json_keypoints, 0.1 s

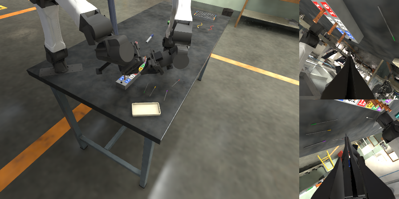R 307 12 921, -26 80 -54, -91 -2 40, 28. L 291 56 880, -24 -84 -48, 91 -2 -42, 1. Camera 832 -151 1317, -63 29 -72, 35 93 8
{"right": {"points": [337.8, -83.9, 985.5, 329.1, 12.8, 911.1, 285.2, 11.9, 930.5]}, "left": {"points": [319.9, 157.6, 937.7, 300.2, 56.2, 875.8, 281.0, 56.6, 884.8]}}

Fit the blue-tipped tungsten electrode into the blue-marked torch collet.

{"right": {"points": [338.3, -83.9, 985.5, 317.2, 12.5, 916.4, 298.9, 12.2, 924.4]}, "left": {"points": [319.6, 157.6, 937.6, 299.2, 56.1, 876.2, 281.1, 56.6, 884.7]}}
